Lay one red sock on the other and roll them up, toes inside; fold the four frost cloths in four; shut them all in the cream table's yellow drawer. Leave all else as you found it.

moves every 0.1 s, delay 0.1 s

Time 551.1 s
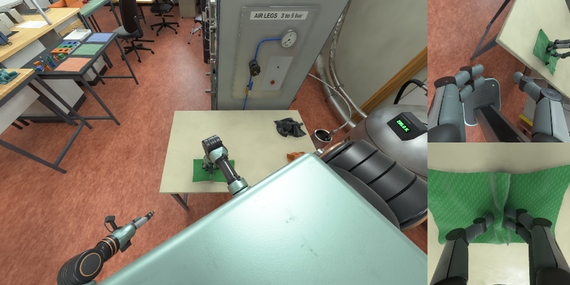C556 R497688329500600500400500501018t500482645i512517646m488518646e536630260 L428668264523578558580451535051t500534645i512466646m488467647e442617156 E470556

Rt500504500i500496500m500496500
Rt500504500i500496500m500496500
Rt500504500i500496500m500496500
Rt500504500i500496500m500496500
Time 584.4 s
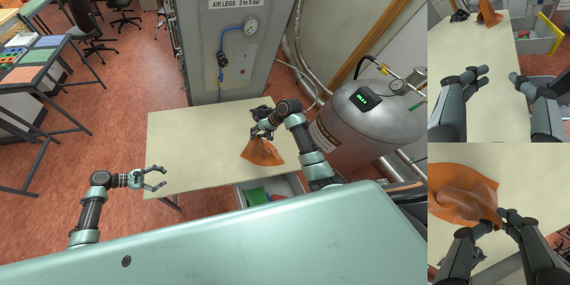C558 R549654349467594509406467506000t500492646i512504648m488501646e588618269 L438669301586546523519514403034t500526645i512475646m488475646e409624213 E488558

R475485489493515509500
R474485488492515509500
R473485487492514509500
R472484487492514510500
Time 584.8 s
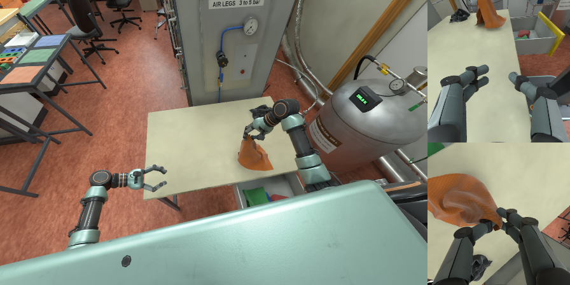C558 R539648345459591509414458529000t500492646i512504648m488501646e585620267 L438669301586546523519514403034t500526645i512475646m488475646e409624213 E488558

R473485487492514510500
R473486487492514509500
R473486487492515509500
R474487488492514509500
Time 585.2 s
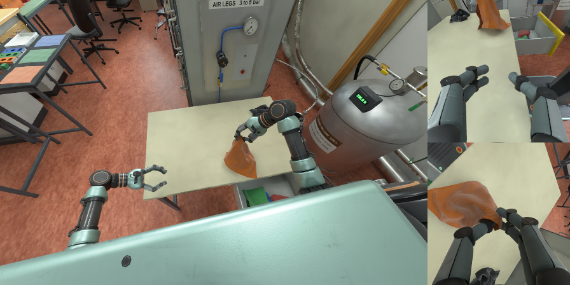C558 R527642340449586508428452551000t500492646i512504648m488501646e580623265 L438669301586546523519514403034t500526645i512475646m488475646e409624213 E488558

R475488488492514510500
R476490489492514510500
R478491489491514509500
R479492490490513508500
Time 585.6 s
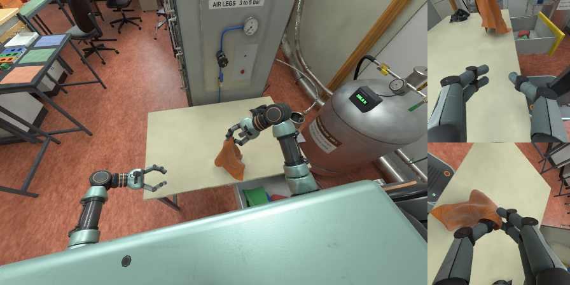C558 R516638335440579510447451569000t500492645i512504648m488500646e575625261 L438669301586546523519514403034t500526645i512475646m488475646e409624213 E488558

R480493491489512508500
R480493491488512508500
R481494492487512508500
R484495493488511508500
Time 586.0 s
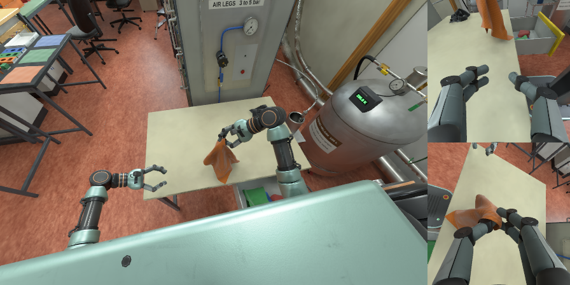C558 R507635332433574510466458584000t500492645i512504648m488500646e567628258 L438669301586546523519514403034t500526645i512475646m488475646e409624213 E488558

R487496494490509506500
R491497495493507504500
hold
R499499498499501501500
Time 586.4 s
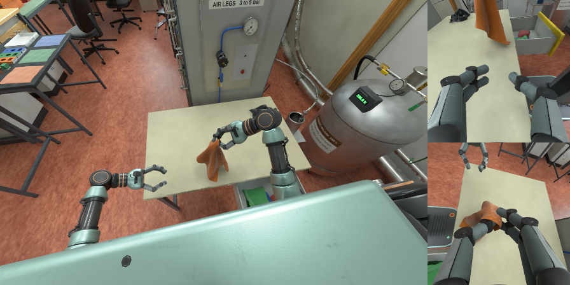C558 R501633330428569509481469593000t500492645i512504648m488500646e562629256 L438669301586546523519514403034t500526645i512475646m488475646e409624213 E488558

R501499499
hold
hold
hold
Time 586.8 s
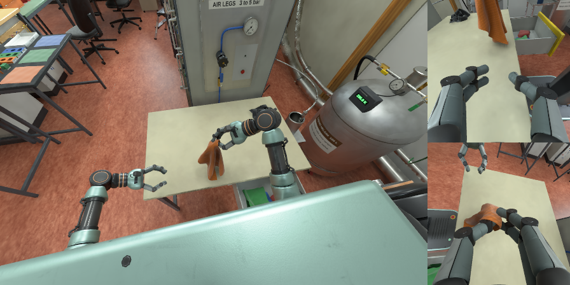C558 R501633329428568509482469593000t500492645i512504648m488500646e562629256 L438669301586546523519514403034t500526645i512475646m488475646e409624213 E488558

hold
R500497499 L501496499
R501491499e500492500 L501491499e500492500
R501483499e500483500 L500483499e500483501
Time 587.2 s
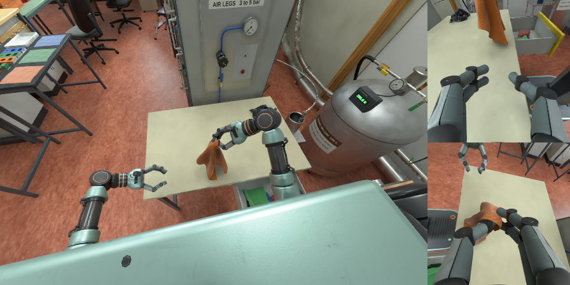C558 R501633329428569509482469593000t500492645i512504648m488500646e562629256 L438668301586546523519514403034t500526645i512475646m488475646e409624213 E488558

R501475499e500477500 L500476499e500477501
R500471499e499477502 L501471499e498476499
R500471499e499477503 L501472499e499477499
R501476499e500478501 L500476499e500478500
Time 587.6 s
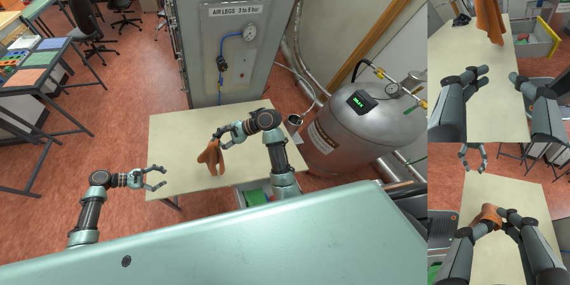C558 R501632329428568509482469593000t500492645i512504648m488500646e562629256 L438667301586546523519514403034t500526645i512475646m488475646e408623212 E488558

R501478499e500478499 L500478499e500478501
R501478499e500478500 L501478499e500478501
R500478499e500478500 L501477500e501479501
R501478499e500478500 L501477499e500479501
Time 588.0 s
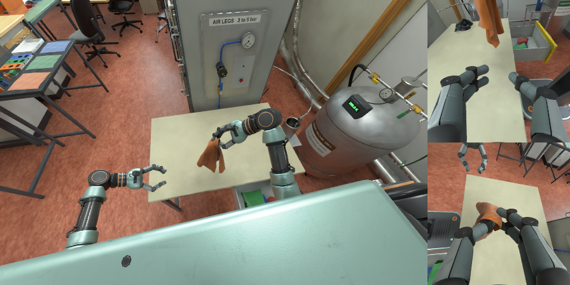C558 R501631329428569509482469593000t500492645i512504648m488500646e562628256 L438667301586546523519514403034t500526645i512475646m488475646e408623212 E488558

R501478499e500478500 L500478499e500478501
R501481499e500478498 L500481499e501479502
R500486499e500481497 L501486500e503482503
L501493499
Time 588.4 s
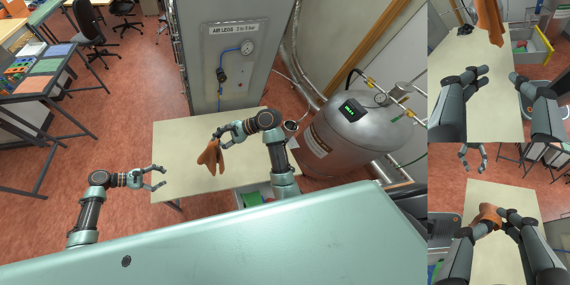C558 R501632329428569509482469593000t500492645i512504648m488500646e562629256 L438667301586546523519514403034t500526645i512475646m488475646e408623212 E488558

hold
hold
hold
hold
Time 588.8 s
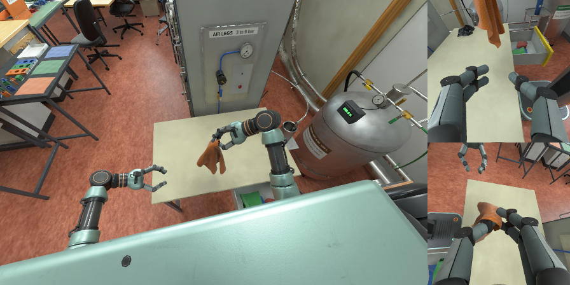C558 R501633329428568509482469593000t500492645i512504648m488500646e562629255 L438669301586546523519514403034t500526645i512475646m488475646e409624213 E488558

hold
hold
hold
E509497
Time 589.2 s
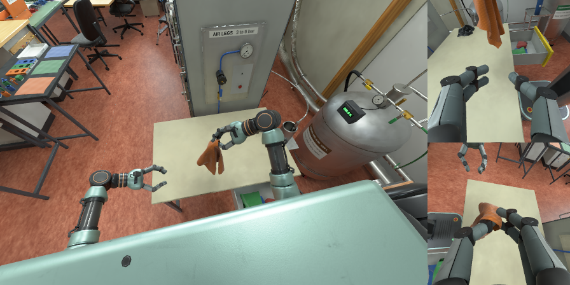C558 R501633329428568509482469593000t500492645i512504648m488500646e562629256 L438669301586546523519514403034t500526645i512475646m488475646e409623213 E488558

E526492
E539487
E537488
hold
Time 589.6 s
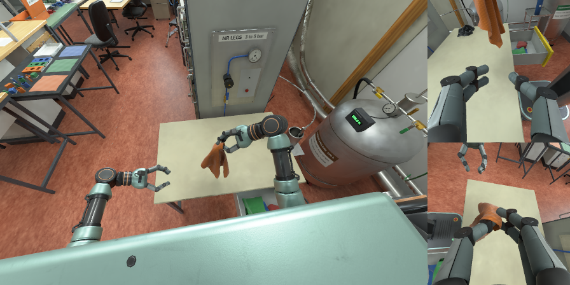C557 R509634328428569514489469595000t500492645i512504648m488500646e564629250 L444669305587546517511514402034t500526645i512475646m488475646e408624219 E492557

hold
hold
hold
hold
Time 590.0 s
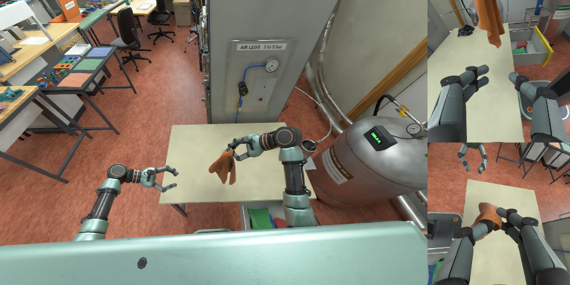C555 R517634327430569520497469595000t500492645i512504648m488500646e566630244 L451670309588546509503514401034t500526645i512475646m488475646e408625226 E497555

hold
hold
hold
hold
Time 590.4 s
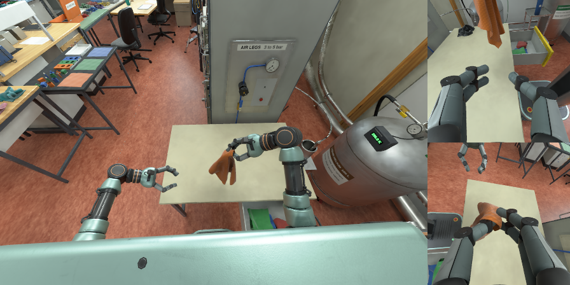C555 R517634327430569520497469595000t500492645i512504648m488500646e566630244 L451670309588546509503514401034t500526645i512475646m488475646e408625226 E497555

hold
R501499499
hold
hold
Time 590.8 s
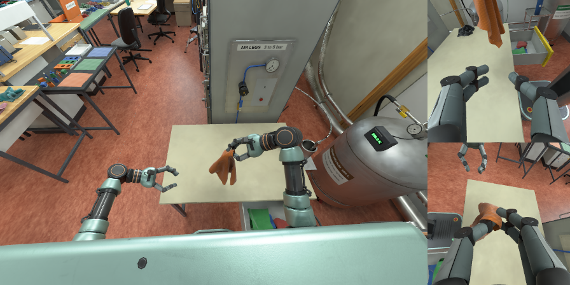C555 R517634327430569520497469595000t500492645i512504648m488500646e566630244 L451670309588546509503514401034t500526645i512475646m488475646e408625226 E497555

hold
hold
hold
hold
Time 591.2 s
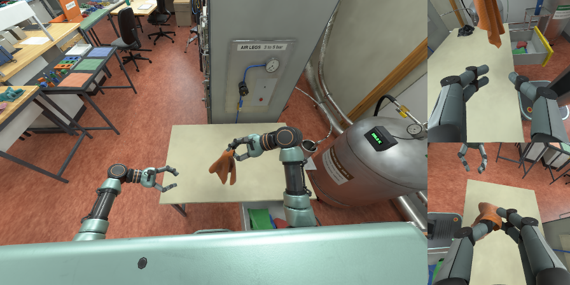C555 R517634327430568520497469595000t500492645i512504648m488500646e566630244 L451670309588546509503514401034t500526645i512475646m488475646e408625226 E497555

hold
hold
hold
hold
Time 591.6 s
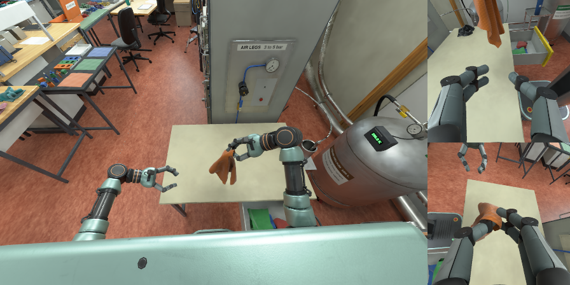C555 R517634327430568520497469595000t500492645i512504648m488500646e566630244 L451670309588546509503514401034t500526645i512475646m488475646e408625226 E497555

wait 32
R499499499498502501500 L501501499
R497498499496503502500 L502503499500499498500
R495498500493504503500 L503505499500498497500
R494498500491505504500 L504506499499497496500
R494498500490506504500 L504507499499497496500
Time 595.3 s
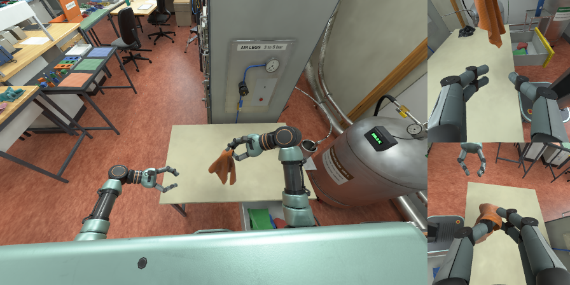C555 R516634327429568519501474597000t500492645i512504648m488500646e564630245 L451671309589544510505514401034t500526645i512475646m488475646e408625226 E497555

R494498500491506504500 L504506499499498496500
R495498500491505504500 L504506499500498496500
R494498500491505504500 L504506499500498496500
R494498500491506503500 L504507499499497497500
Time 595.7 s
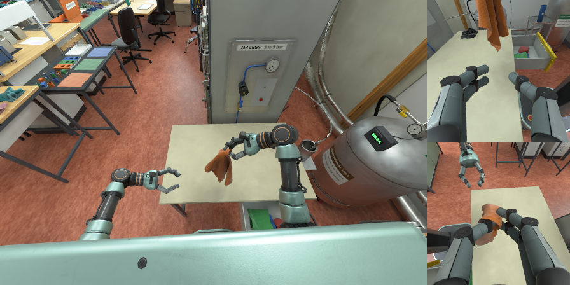C555 R513634327427566515510488599000t500492645i512504648m488500646e562630247 L453674309591539513509512401034t500526645i512475646m488475646e410626226 E497555

R494498499491506503500 L504507499499497497500
R494499499490506504500 L504507499499498496500
R494499500490505504500 L504507499500498496500
R495498500491505504500 L504506499500498496500
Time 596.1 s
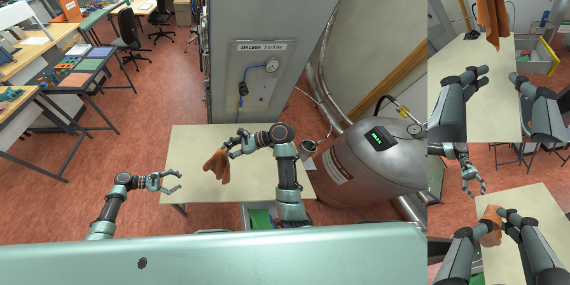C555 R511633327425564513518502598000t500492645i512504648m488500646e560630248 L454677309592535516513510401034t500526645i512475646m488475646e413627227 E497555

R494498500491506504500 L504506499499497496500
R494498499491506504500 L503506499499497496500
R494498499490506504500 L503507499499497496500
R494498500490505504500 L504507499500498496500
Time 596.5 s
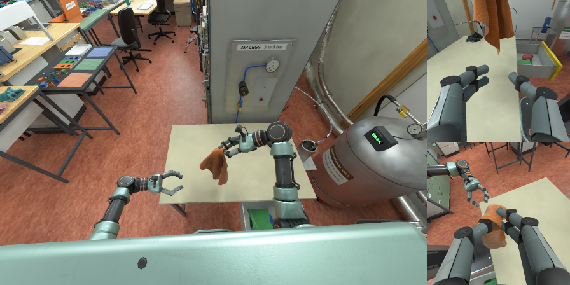C555 R508633328422562510525516595000t500492645i512504648m488500646e558629249 L455680309594529519517508402034t500526645i512475646m488475646e414627228 E497555

R494498500491505504500 L504507499500498496500
R494498500491505504500 L504506499499498496500
R494498500491506504500 L504506499499497496500
R494498500490506504500 L504507499499497497500
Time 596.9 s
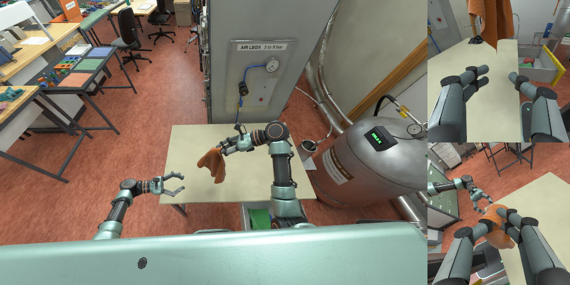C555 R505632328419559508531530590000t500492645i512504648m488500646e556629250 L457683309595524522521507402034t500526645i512475646m488475646e416628230 E497555

R494498499491506504500t500524486 L504507499500497497500
R495498499491506504500 L504507499500498496500
R495499500491505504500 L504506499499498496500
R494499500491505504500 L504506499499498496500
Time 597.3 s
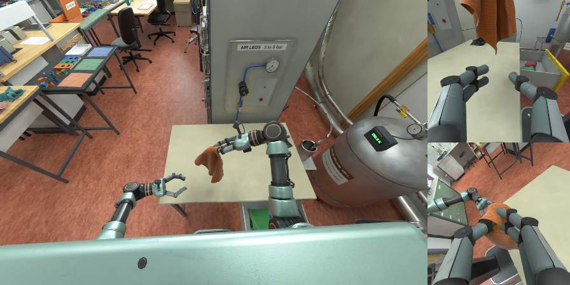C555 R503632328417555507536544582000t500492645i512504648m488500646e555629250 L458686309595519525525505403034t500526645i512475646m488475646e418628232 E497555

R494498500491506504500 L504507499499498496500
R494498499490506504500 L504507499499497496500
R494498499490505503500 L504506499500497496500
R495498500493504503500 L503505498500498497500
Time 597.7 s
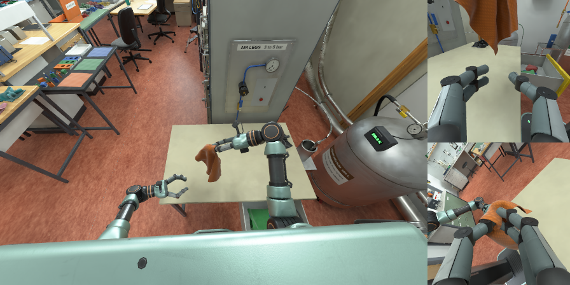C555 R500631329414551507539556573000t500492645i512504648m488500646e553629250 L460689309595514528528502404034t500526645i512475646m488475646e420628235 E497555

R497499500495503502500 L502503499
hold
L501500499500500500500
hold
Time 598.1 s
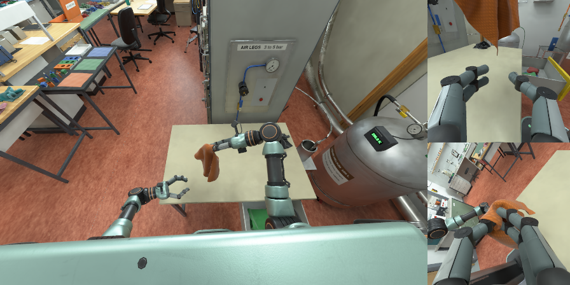C555 R498631329413549506541563566000t500492645i512504648m488500646e552629250 L461691309595511530530501405034t500526645i512475646m488475646e421628237 E497555

hold
hold
hold
R501499498
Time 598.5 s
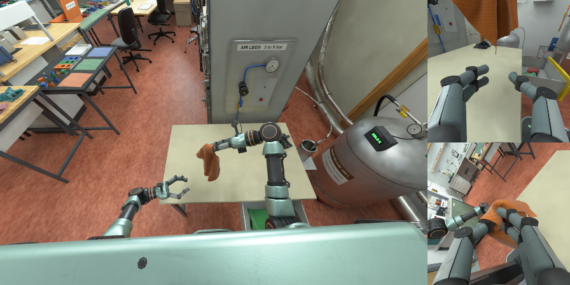C555 R498631329413549506541563566000t500492645i512504648m488500646e552629250 L461691309595511530530501405034t500526645i512475646m488475646e421628237 E497555

hold
L501498498
R501499499
hold
